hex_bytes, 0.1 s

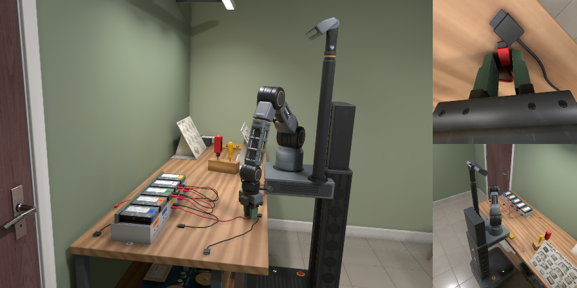R 168 581 1339, 6 100 6, 63 1 -77, 23. Base. Camera 598, 1 20 98, 100 -3 0

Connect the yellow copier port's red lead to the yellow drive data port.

7FE7FF8127FB7F3802C28800800800
